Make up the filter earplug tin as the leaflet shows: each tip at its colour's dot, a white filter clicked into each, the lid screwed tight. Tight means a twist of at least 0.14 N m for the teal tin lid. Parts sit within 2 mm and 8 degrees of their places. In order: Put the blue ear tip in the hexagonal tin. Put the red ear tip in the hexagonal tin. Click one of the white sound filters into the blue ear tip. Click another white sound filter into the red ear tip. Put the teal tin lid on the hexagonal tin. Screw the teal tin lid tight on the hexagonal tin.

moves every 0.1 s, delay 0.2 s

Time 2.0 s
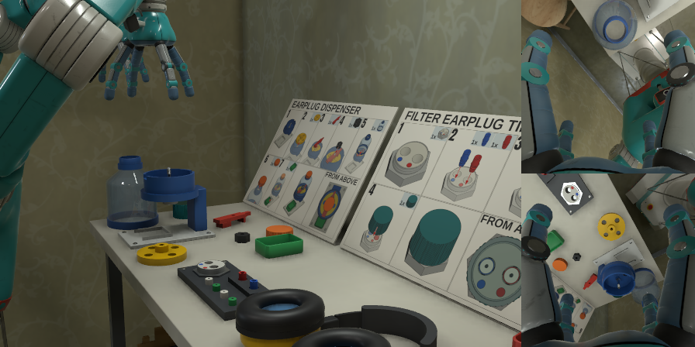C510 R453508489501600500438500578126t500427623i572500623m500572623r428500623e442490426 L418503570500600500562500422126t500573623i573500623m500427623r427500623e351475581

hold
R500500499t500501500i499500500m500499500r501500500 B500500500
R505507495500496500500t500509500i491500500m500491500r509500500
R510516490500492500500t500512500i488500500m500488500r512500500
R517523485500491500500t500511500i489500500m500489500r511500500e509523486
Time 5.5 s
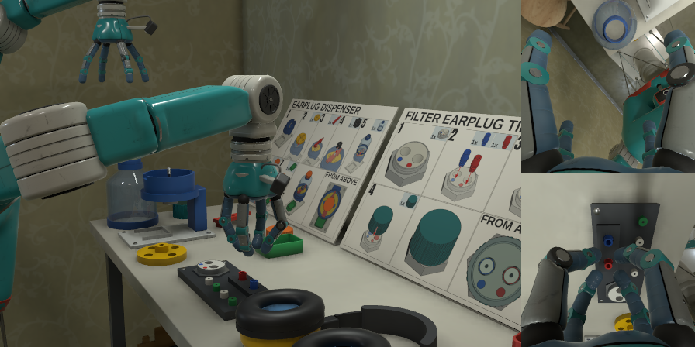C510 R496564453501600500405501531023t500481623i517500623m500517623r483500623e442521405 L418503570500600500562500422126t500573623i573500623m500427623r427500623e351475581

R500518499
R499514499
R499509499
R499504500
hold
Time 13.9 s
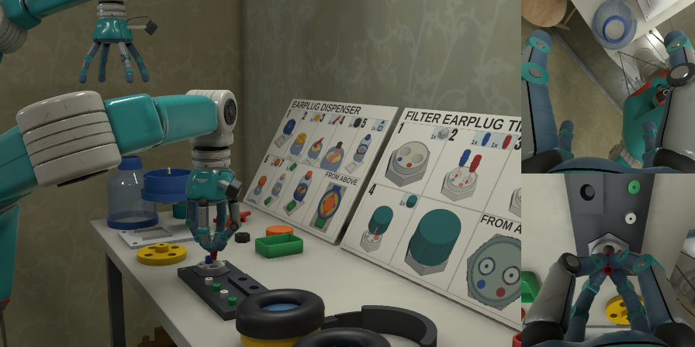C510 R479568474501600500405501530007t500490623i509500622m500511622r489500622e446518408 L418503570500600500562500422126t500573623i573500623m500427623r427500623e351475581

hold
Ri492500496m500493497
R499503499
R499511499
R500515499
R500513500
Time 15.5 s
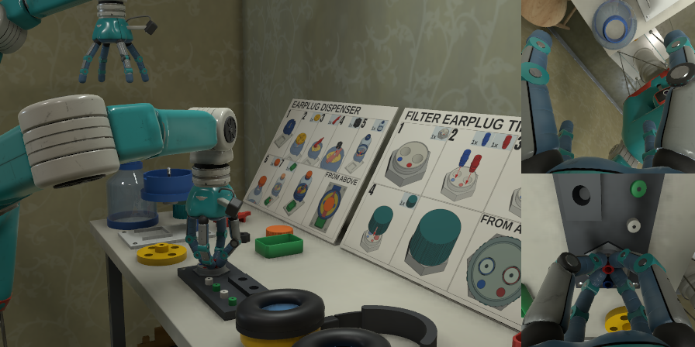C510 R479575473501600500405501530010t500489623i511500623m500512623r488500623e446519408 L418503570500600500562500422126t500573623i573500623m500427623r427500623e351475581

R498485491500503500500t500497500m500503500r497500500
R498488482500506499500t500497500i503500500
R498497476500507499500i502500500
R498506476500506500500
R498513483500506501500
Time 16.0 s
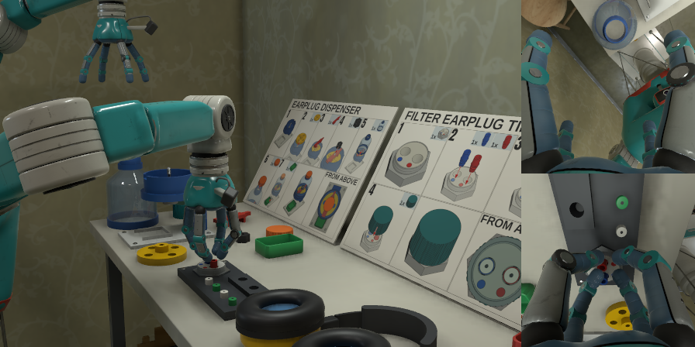C510 R479570468502600500407501536018t500485623i515500623m500516623r484500623e443520405 L418503570500600500562500422126t500573623i573500623m500427623r427500623e351475581

R499515492500506500500i501500500
R499513497500504500500
R499509499
R499505499
hold
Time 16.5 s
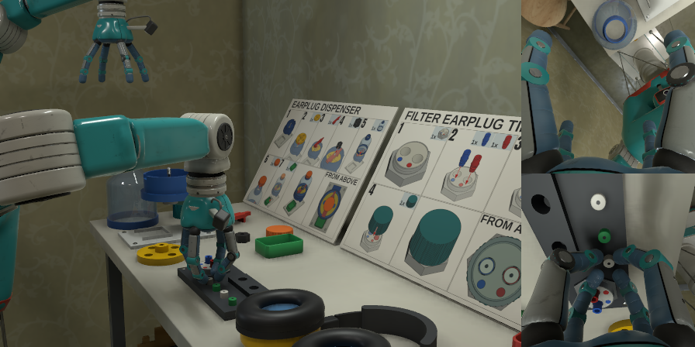C510 R478577462501600500410501544019t500484623i516500623m500516623r484500623e438522401 L418503570500600500562500422126t500573623i573500623m500427623r427500623e351475581

hold
R500498500t500503500i497500500m500497500r504500500
Rt500504500i496500500m500496500
Rt500504500m500496500r505500500
Rt500504500i496500500m500495500r505500500
R499499500t500501500i499500500m500499500r501500500
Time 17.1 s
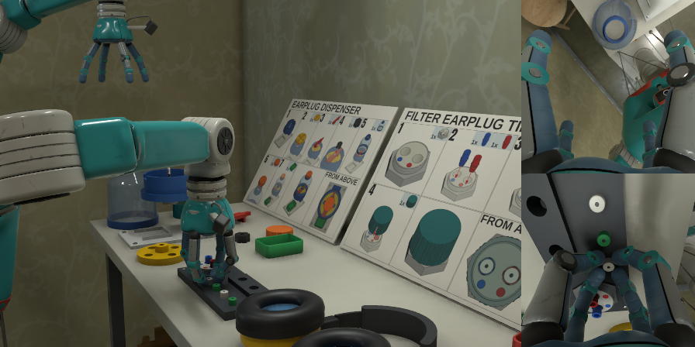C510 R479578462501600501410500544014t500487623i514500623m500514623r487500623e438522401 L418503570500600500562500422126t500573623i573500623m500427623r427500623e351475581

Rt500504498i494500497m500494497r506500497
Rt500508495i488500493m500488493r512500493
Rt500510494i485500491m500485491r515500491
R500497500
R500491500
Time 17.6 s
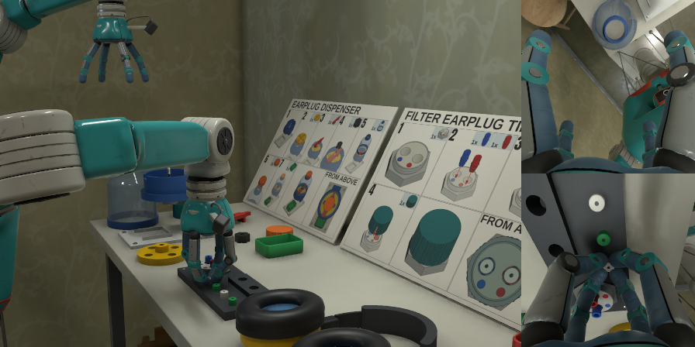C510 R478578462501600501410500544007t500490622i511500622m500510622r490500622e438522401 L418503570500600500562500422126t500573623i573500623m500427623r427500623e351475581

R499484501i487500493
R499478506500497500500
R498474512500495500500
R497477521500494500500
R497483527500493500500
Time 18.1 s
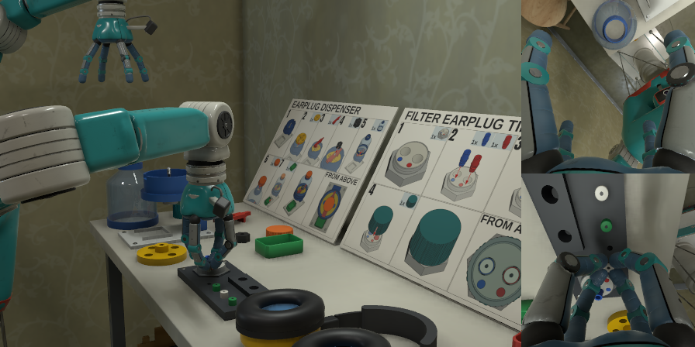C510 R478571464501600501409501542007t500490622i511500622m500510622r491500622e439521401 L418503570500600500562500422126t500573623i573500623m500427623r427500623e351475581

R497491527500493500500
R497498523500494500500
R497502516500496500500
R498504509
R499503504
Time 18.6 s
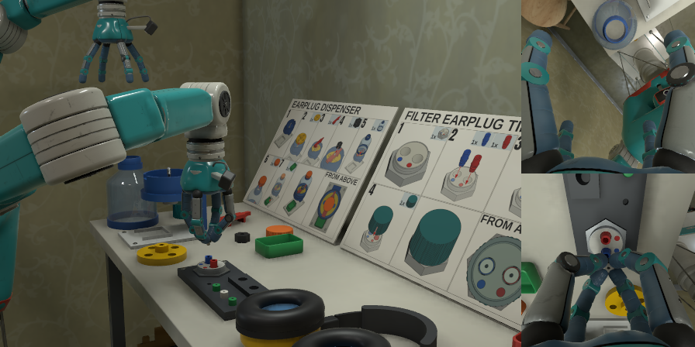C510 R477566477501600500405501531007t500490622i511500622m500510622r491500622e446517409 L418503570500600500562500422126t500573623i573500623m500427623r427500623e351475581

hold
hold
hold
R499505499
R499511499
R500511499
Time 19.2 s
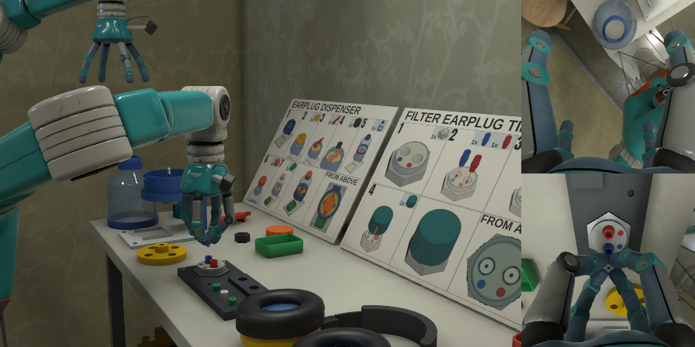C510 R477567479501600500405501531007t500490622i511500622m500510622r491500622e448517411 L418503570500600500562500422126t500573623i573500623m500427623r427500623e351475581

R500508500
R499504500
hold
hold
hold
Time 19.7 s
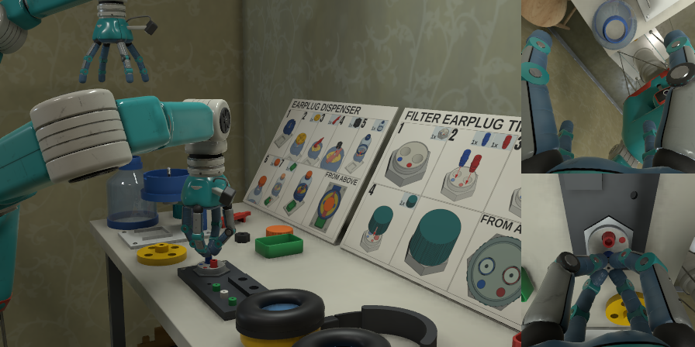C510 R477572479501600500405501530007t500490622i511500622m500510622r491500622e448518411 L418503570500600500562500422126t500573623i573500623m500427623r427500623e351475581

R499503499
R499507499
R500509499
R500511499
hold
hold
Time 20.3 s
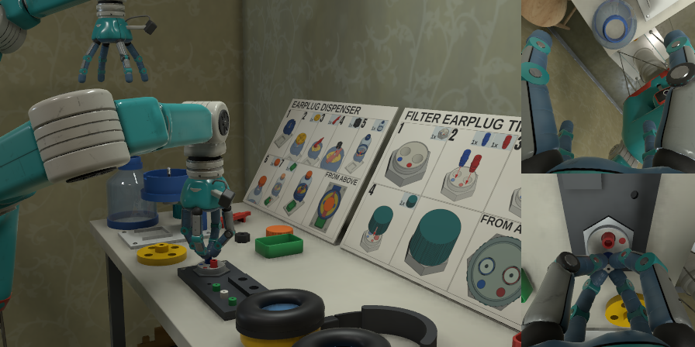C510 R477573479501600501405501531006t500490621i511500621m500510621r491500622e448518411 L418502570500600500562500422126t500573623i573500623m500427623r427500623e351475581

R500503498
R500497498
R500494499
R499491499
R499492500
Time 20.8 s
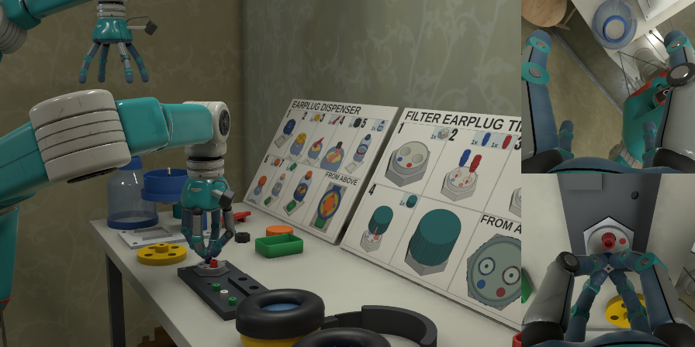C510 R477573479501600501405501531007t500490621i511500622m500510621r491500622e448518411 L418503570500600500562500422126t500573623i573500623m500427623r427500623e351475581

hold
hold
Ri486500492
hold
R499502499
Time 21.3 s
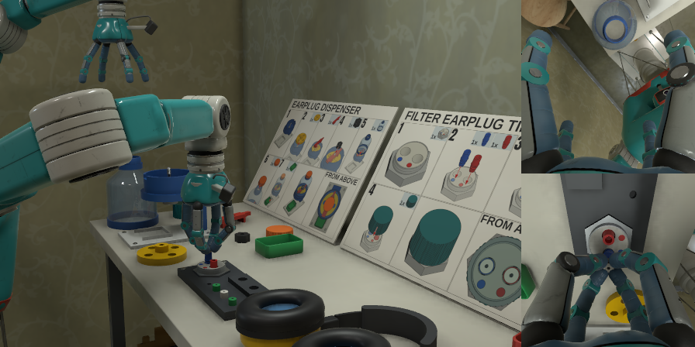C510 R477571479501600500405501531007t500490622i511500622m500510622r491500622e448518411 L418503570500600500562500422126t500573623i573500623m500427623r427500623e351475581

R500505499
R500504499
hold
R499499500
hold
Rt500507496i489500494m500490494r510500494
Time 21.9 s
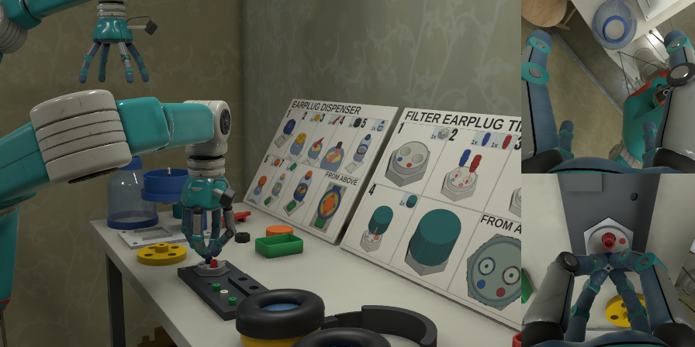C510 R477573479501600500405501531007t500490622i511500622m500510622r491500622e448518411 L418503570500600500562500422126t500573623i573500623m500427623r427500623e351475581

Rt500502499i496500498m500496498r504500498
R499499500t500499500i501500500m500501500r499500500
Rt500498500i502500500m500502500r498500500
R500498500t500497500i503500500m500502500r498500500
R500492499i502500500
R500486497t500499500m500501500r499500500
R502486488t500499500m500502500r497500500
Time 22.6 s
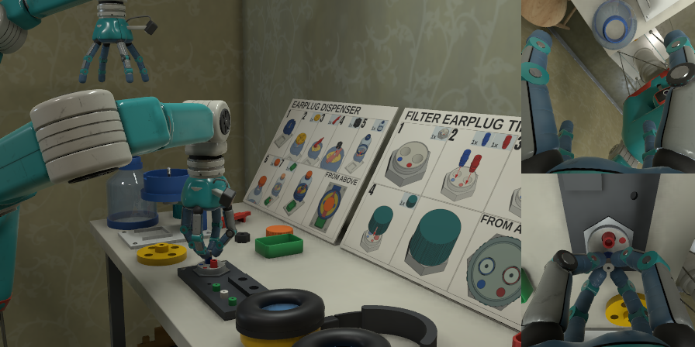C510 R477572479501600500405501531012t500487622i513500622m500513622r488500622e448518411 L418503570500600500562500422126t500573623i573500623m500427623r427500623e351475581

R506490478t500498501i502500501m500503501r496500501
R509494467
R510498461t500498501i502500501m500502501
R511502460e481511480
R511505462
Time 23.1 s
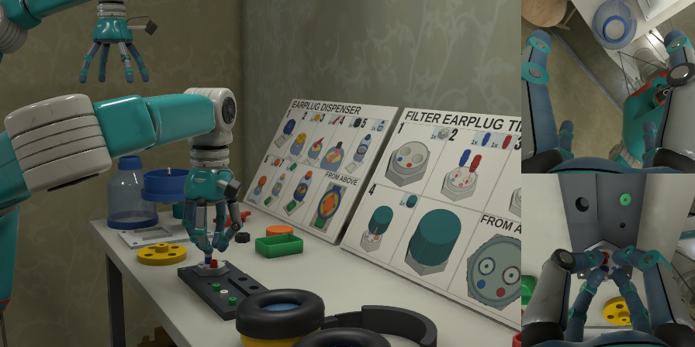C510 R480568468501600501405500531017t500485623i515500623m500515623r485500623e443519406 L418503570500600500562500422126t500573623i573500623m500427623r427500623e351475581

R509508468m500501500r499500500
R506512472t500499500
R504515482
R502515491
R501513496
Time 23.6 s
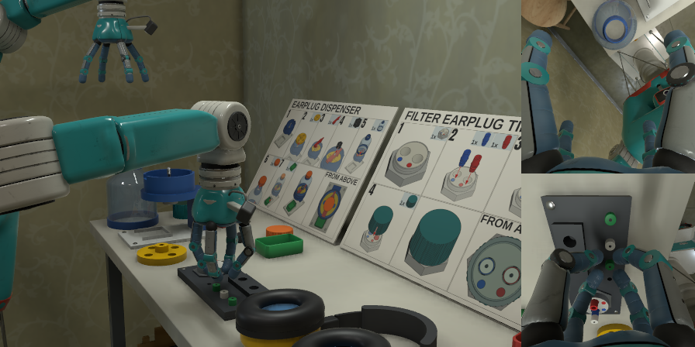C510 R485572450501600501405500531019t500484623i516500623m500516623r484500623e434524398 L418503570500600500562500422126t500573623i573500623m500427623r427500623e351475581

R500510498
R499505499
hold
hold
Rt500504500i496500500m500496500r505500500
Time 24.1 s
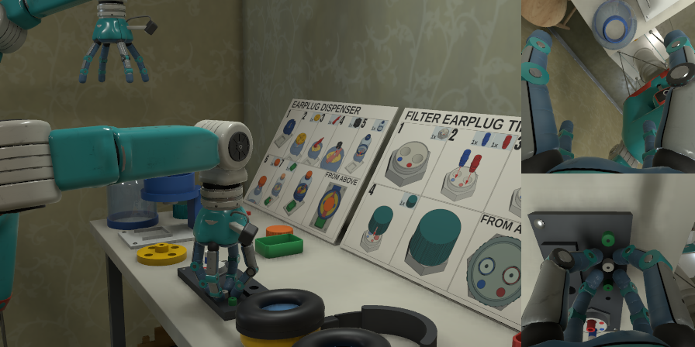C510 R485578449501600500405501531020t500483623i516500623m500516623r483500623e433524397 L418503570500600500562500422126t500573623i573500623m500427623r427500623e351475581

R500499501
Rt500505500i495500500m500496500
Rt500505500i496500500m500495500r505500500
Rt500502499i496500498m500496498r504500498
R499499500t500505497i491500495m500491495r509500495
Rt500509494i485500491m500486491r514500491
Rt500506497i490500495m500491496r510500495
